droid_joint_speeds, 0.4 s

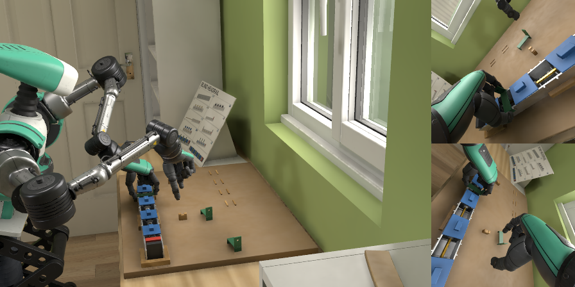R joints 98 71 -68 112 106 -67 -39, 523 -205 138, 16 -4 -99, 26 97 0, 41, tips 15 9 125, 15 85 126, 6 44 74, -10 40 66, -21 39 59. L joints 137 9 -113 125 66 -85 115, 436 -27 64, 12 17 -98, -99 1 -12, 32, tips 13 -14 124, 14 -76 125, 6 -45 63, -10 -43 56, -22 -41 51. Torso joints 120. Base. Camera 387 -1554 686, 17 94 -30, 98 -19 -4

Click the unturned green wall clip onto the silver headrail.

[0.00, 0.00, 0.00, 0.00, 0.00, 0.00, 0.00, 0.58, 0.000, 0.000, 0.000, 0.000, 0.000, 0.000, 0.000, 0.000, 0.000, 0.000, 0.000, 0.000, 0.000, 0.000, 0.000, 0.01, 0.01, 0.02, 0.00, 0.02, -0.01, -0.02, 0.83, 0.000, 0.000, 0.000, 0.000, 0.000, 0.000, 0.000, 0.000, 0.000, 0.000, 0.000, 0.000, 0.000, 0.000, 0.000, 0.001, 0.000, 0.000, 0.000]
